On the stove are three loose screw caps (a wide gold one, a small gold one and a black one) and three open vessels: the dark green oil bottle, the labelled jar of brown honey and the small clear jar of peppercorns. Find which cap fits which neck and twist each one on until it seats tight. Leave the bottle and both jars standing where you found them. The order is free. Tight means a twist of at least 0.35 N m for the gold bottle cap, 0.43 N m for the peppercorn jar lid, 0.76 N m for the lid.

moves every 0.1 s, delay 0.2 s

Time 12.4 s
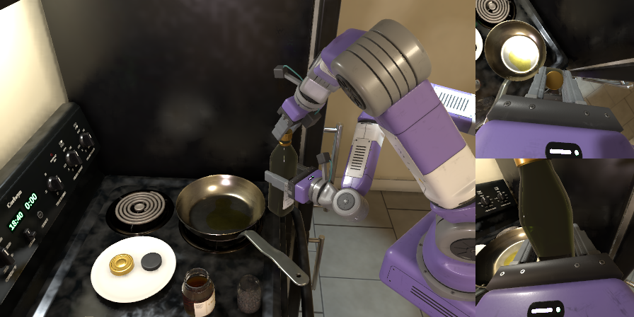C535 R523666466430509571571500571063e595613474 L526636463467587537575500567033e546555372

hold
hold
L500500500500498499500
L500500500501490494500
L501500499502480488500
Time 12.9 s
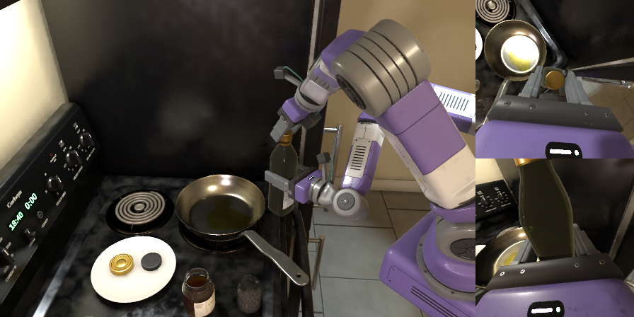C535 R523666466430509571571500570063e595613474 L526636463467587537574500567046e546555372

L501501499503471484500e494506506
L501501499503465482500
L501501499502463481500
L501501499501463482500
L502502498500462484500
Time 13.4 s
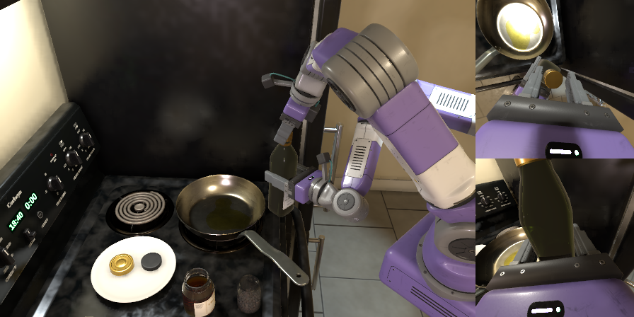C535 R523666466430509571571500571063e595613474 L526636462475593527531481593046e544557375

L502501498499461486500
L501500498498461487500
L501501498497461487500
L502501499495460488500
L502500499494461490500e496508515
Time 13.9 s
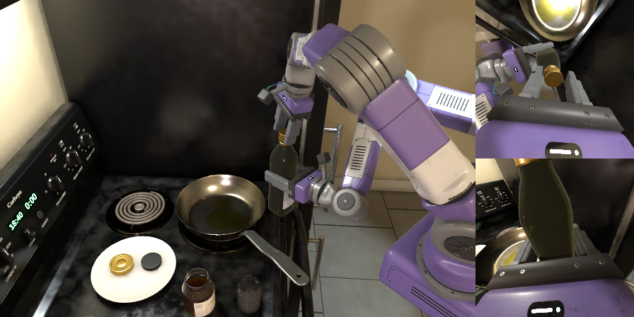C535 R523666466430509571571500570063e595613474 L527637462489599513454483587046e542560381

L501500499495467493500
L501500499496475495460
L501500499497486497460
L501500500499496499460
L500500500500500501460
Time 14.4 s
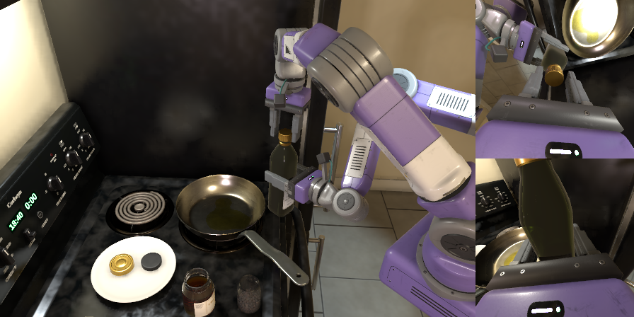C535 R523666466430509571571500571063e595613474 L528637461500600500411500545046e541563388

hold
hold
L500500499500504500500
L500500500500522500500
L500500500500542500500
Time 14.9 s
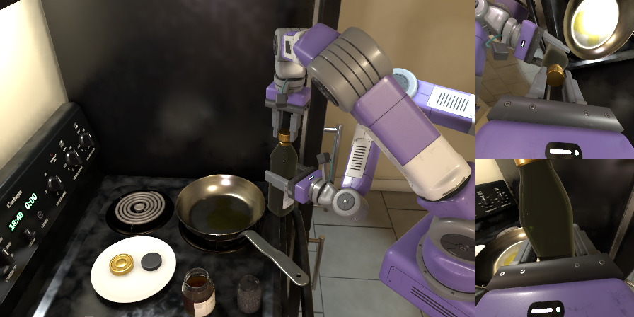C535 R523666466430509571571500570063e595613474 L528637461500600500411500545033e541563389

L500500500500550500500
L500500500501552500500
L500500499501552500500
L500500499500552501500e490510497
L500501500500552501500
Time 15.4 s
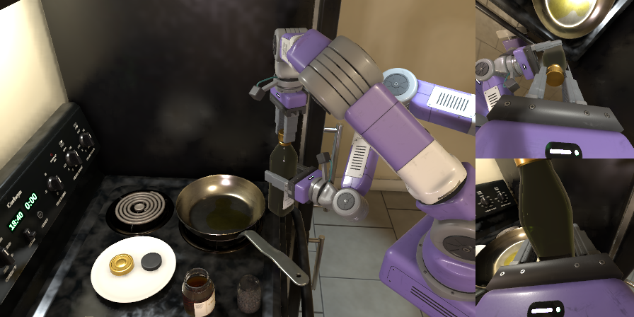C535 R523666466430509571571500570063e595613474 L528637461500600500472500596033e538566388

L500501500500552500500
L500500500500552500500
L500500499500552500500
L500501499500552500500
L500501499500552501500
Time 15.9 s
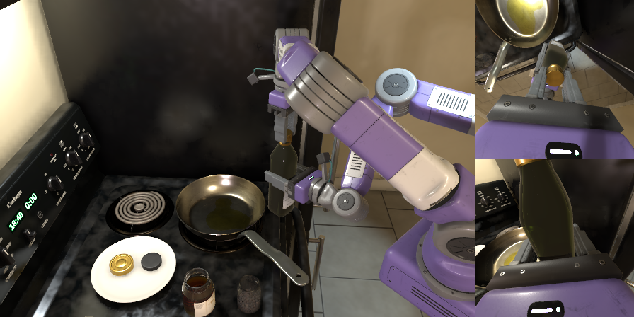C535 R523666466430509571571500570063e595613474 L528637461500600500566499575033e533571386

L500501500500552501500e491513500
L500500499499552501500
L500501499500552501500
L500501499500552500500
L499501499499552501500
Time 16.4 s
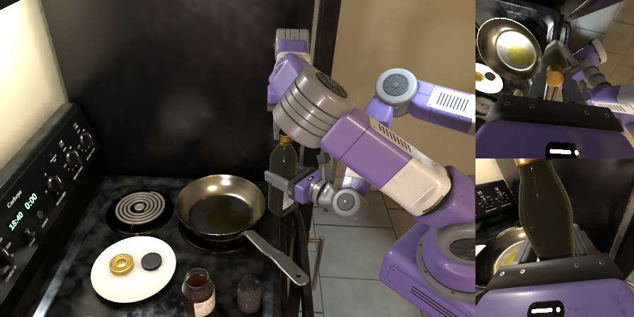C535 R523666466430508571571500570063e595613473 L528638461500600501599500485033e529577386

L499501500500552501500e493513502
L499500500500552501500
L500501500500552501500
L500501500500552501500
L500501500500552501500e495513501
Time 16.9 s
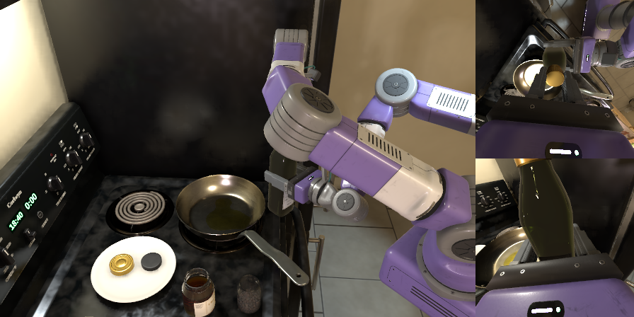C535 R523666466430508571571500570063e594613473 L528638461501600500541500409033e525583386

L500501500501552501500
L499501500501551500500
L500500499500544500500
L501500499500535500500
L501501499499528501500
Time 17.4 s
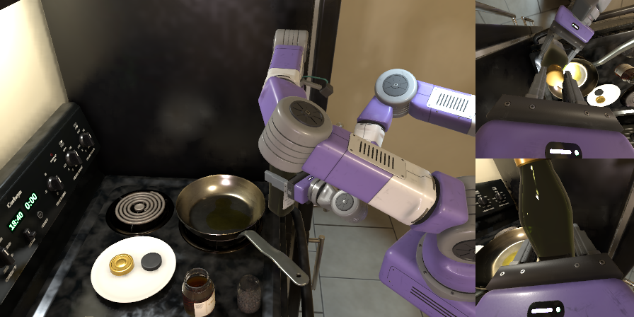C535 R523666466431509572572499569063e594613473 L527638461501600501449501414033e523589387

L501501499499523501500
L501500499499518500500e498507502
L500500499500514500500
L500501500500512500500
L500500499499511500500
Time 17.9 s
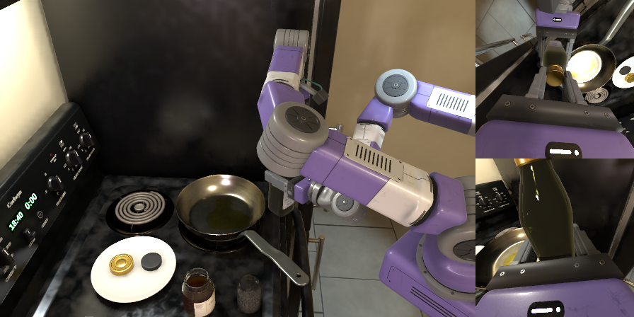C535 R523666466431509572572500569063e594614473 L528638461500600500419501441034e522592387

L500500499499508501500
hold
hold
L500500499500503500527
hold
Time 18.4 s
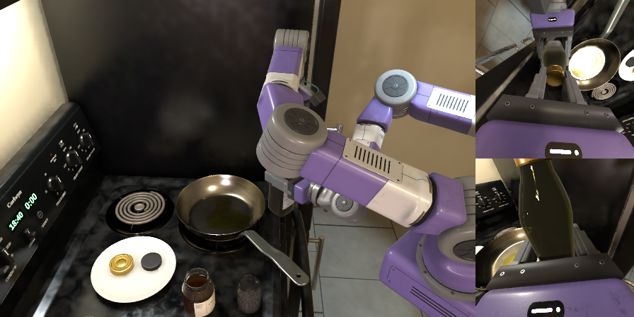C535 R523666466431508572573500569063e594614473 L528638461500600500413500450033e522593387

hold
hold
hold
hold
L500498500
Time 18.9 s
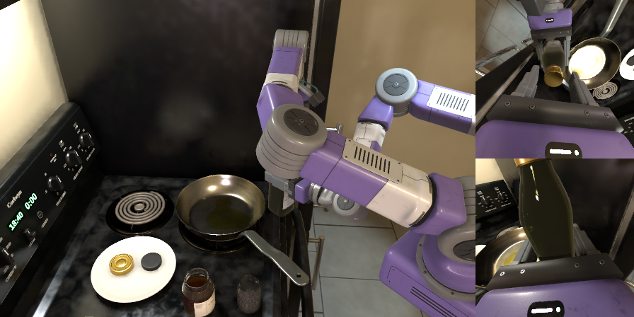C535 R523666466430509571571500571063e595613474 L528638461500600500412500452060e522593387

L501488500
L501478499500497500514
L498477492502487500500
R499499500 L495482483505476500500
R494499505 L492490475507464500500
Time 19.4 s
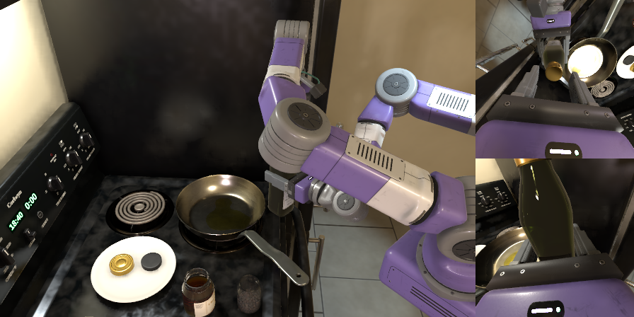C535 R523666466430509571571500571063e595613474 L528632460500600501414501448060e523590388

R488499512 L491497470508456498500e500489453
R483499518 L491500468509453496500e502492448
R481499520 L490501467510452494500
R481498521 L489505464510451492500
R482499520 L489509461510451491500
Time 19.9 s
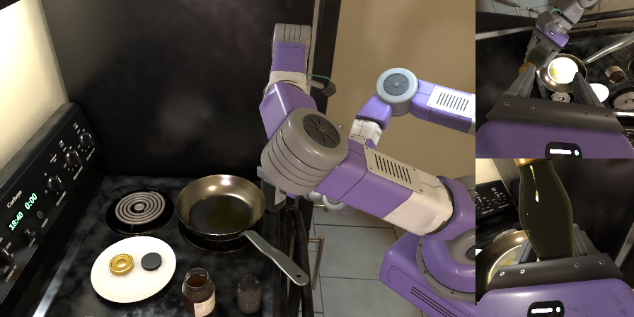C535 R517666472430509571571500570063e595613474 L523628445497599515474514404074e524583366

R484501518 L488514459510452490500e519500442
R487503514 L486520456510454489500
R493505507 L486526454510457488500
R498508501500500500525 L486529453510459487500
R500505499 L486530453510461487500
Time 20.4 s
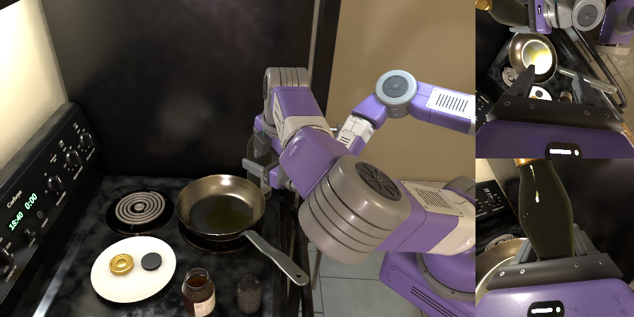C535 R508667482430508571571500570063e595615475 L516636423494595531562528427074e534582334

L486531454510463486500
L487534455510465485500
L487536457509468486500
L489539463507474488500
L491541470505481491500
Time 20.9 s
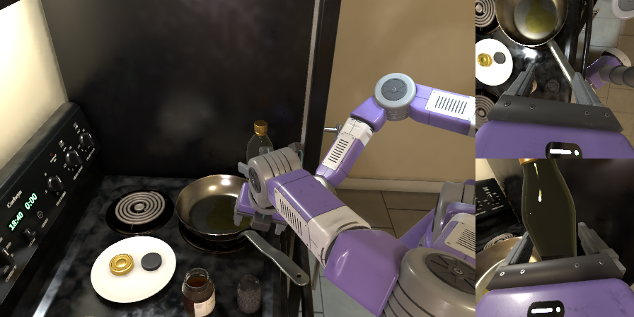C535 R507669482430508571571500570088e595617475 L509654397491589545599514492074e551592309

L494535479503488494500
R501501499 L496524488502493496500
R508500493 L498512494
R516500484
R525499474500499500500
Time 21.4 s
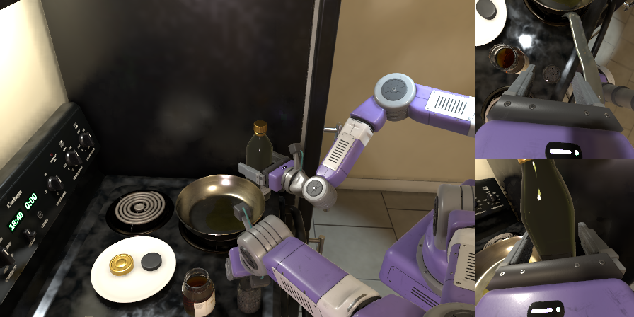C535 R508669481430508571571500570088e595617475 L506672385490586549598499520074e558603300

R531497466500497500489e499492498
R531490463500489500500
R528483463500481500500
R522481465500476500500
R514483466500473500500
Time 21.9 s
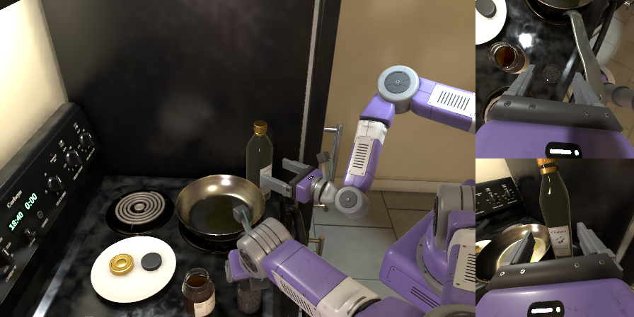C535 R523666464422509561562500579078e596612476 L506672384490586549598500520074e558603300

R505487464500472500500
R498492461501471500500e510478503
R492496458501471500500e506484500
R488499456500472500500e503490499
R485502456500472500500e500496498
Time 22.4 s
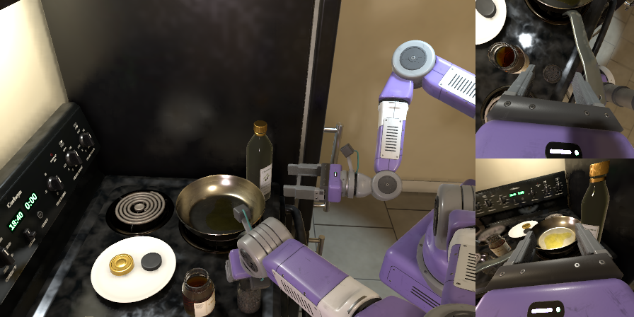C535 R528659444401509515515500599077e604598481 L506672385490587549598500520074e558603300

R484503457500472500500e498499498
R487503465500477500500e497501498
R492502475500483500500
R496501487500490499500
hold
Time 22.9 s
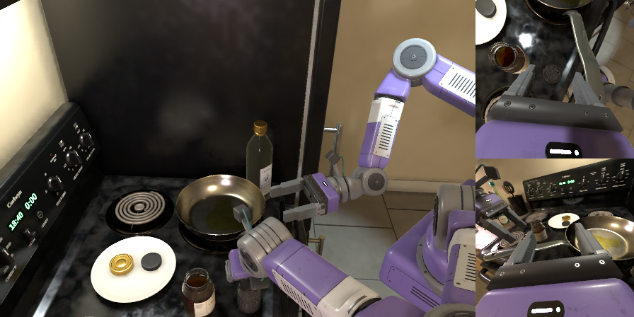C535 R521660422405508468468500595077e603596479 L506672385490587549598500520074e558603300

R500500500
hold
L500502501
L499510505
L497520509
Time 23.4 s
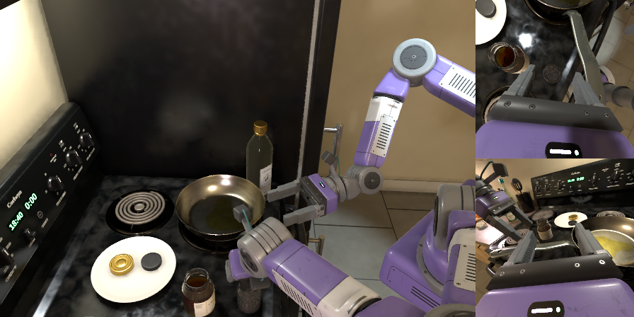C535 R520660420408509463463501593077e603597480 L506672385490587549598500520074e558603300

L497526508e489516503
L498528505
R500500499 L499525502
L500519500500500500460
L500510500500500500460
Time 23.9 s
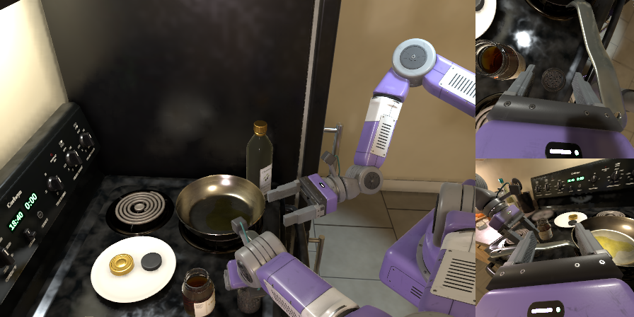C535 R520660420408509463463501593077e603596480 L505684388490586549598500520074e553609302

L500503500500499500460
hold
hold
hold
hold
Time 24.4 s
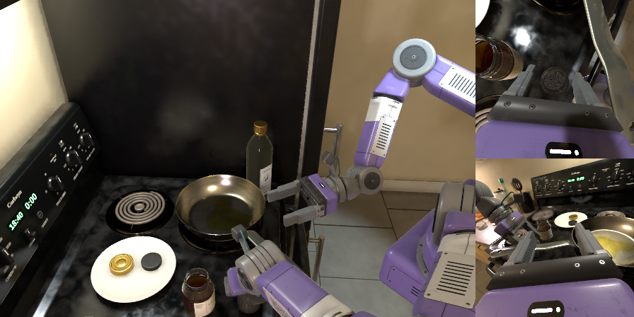C535 R520660420408509463463501593077e603597479 L505688388490586549598499521074e552612302

L500500500500501500460
L500500500500500500490
L500500500500500500490
L500498500500500500490
L500487500
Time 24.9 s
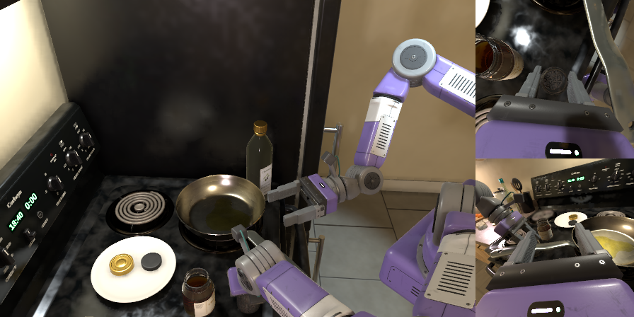C535 R520660420408509463463501593077e603597479 L505688388490586549598500520051e552612302

L500473500500499500500
L500458500500498500500e508477499
L500448501500498500500e511473499
L501445506500497500500e508471503
L502449515500496500500e503470508
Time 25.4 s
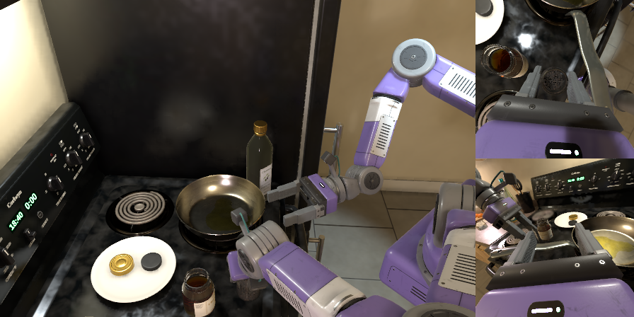C535 R520660420408509463463501593077e603597479 L504674388489587549597500523051e554605302

L504464530500495500500
R498500500 L507481543500495500500
R491500498 L508492549501494500500
R483501494 L508499547501494500500
R478500491 L507500538500496501500
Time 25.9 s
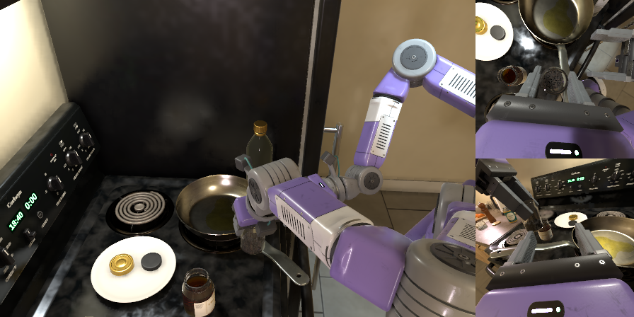C535 R520660420408509463463500593077e603597479 L507654403485587547595500531051e552588309

R476499490 L505500527500497501500
R478499491 L503500514
R483500494501500500460e491502489
R491500496501500500460
R498500499500500500460
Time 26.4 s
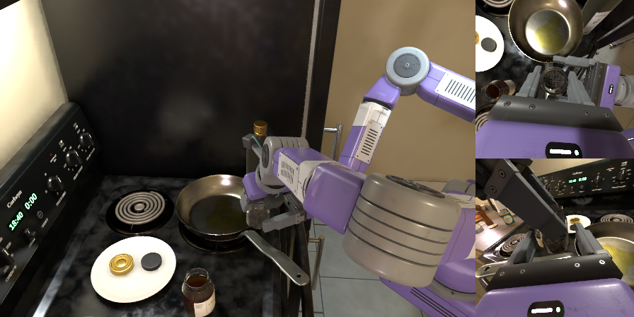C535 R508660415408509463463501593077e598600474 L509654419481587546593500537051e543579324

hold
hold
R500500500500500500460
R499500500500501500460
R500500501500500500490 L500500500
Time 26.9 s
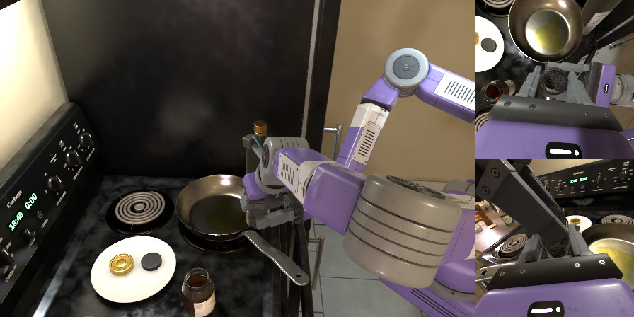C535 R507660414408509463463500593051e597600473 L509654418481586547593500537051e543579324

R500500501500500500490
R500500501500500500490
hold
hold
hold
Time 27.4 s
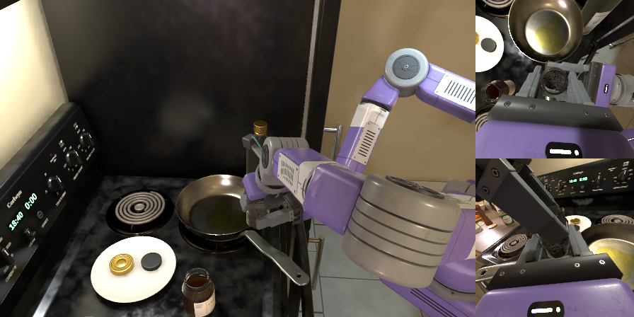C535 R507660415408509463463500593051e597600473 L509654419481586547593500537051e543579324

hold
hold
L500500499500500500523
hold
hold
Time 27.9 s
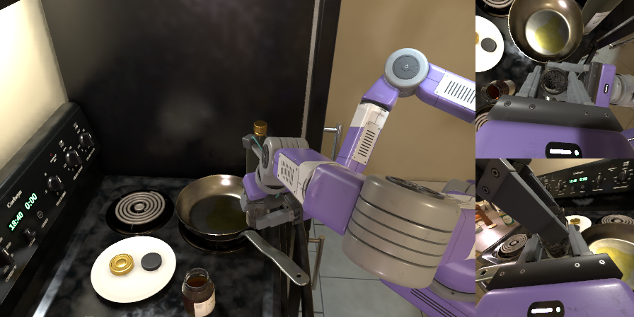C535 R507660414408509463463500593051e597600473 L509654419481586547593500537051e543579324

hold
hold
R500499499
L500494500
L500483501
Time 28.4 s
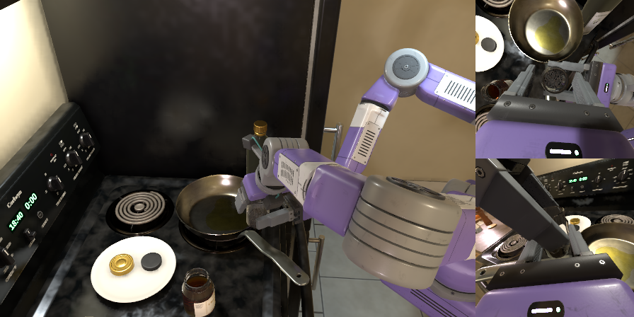C535 R506660415408509463463500593051e597600473 L509654418481586547593500537074e543579324

L494472500500497500500
L484464500500491500500
L470470499500484499500
L457486499500476500500
L450501498500472500500
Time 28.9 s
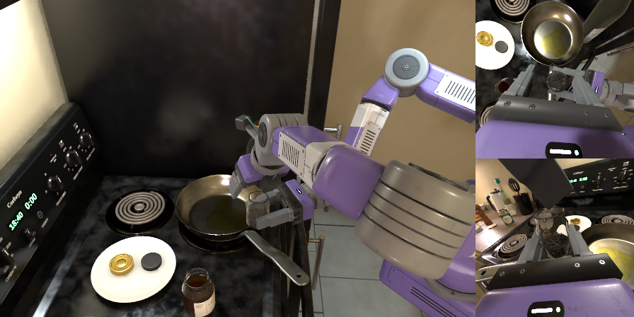C535 R507660414408509463463500593051e597600473 L504641418477586545589500546074e546575324

L449508497500471500500e486493529
L450514497500470501486e480503528
L452521496500470501500
L455528496500471500500
L457534496500471501500
